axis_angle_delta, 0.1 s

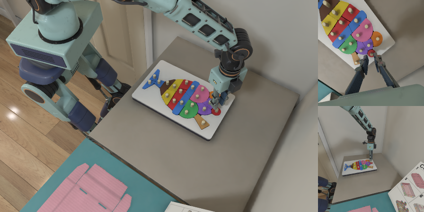R 608 -17 836, 1 0 -100, 67 74 1, 21. Base. Camera 563 -558 1634, -16 49 -86, 95 31 0

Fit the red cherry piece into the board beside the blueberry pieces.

position: -2.6 0.2 4.3; rotation: 0.10 0.99 0.00 0.6; gripper: 5.8
base: 0.0 0.0 0.0
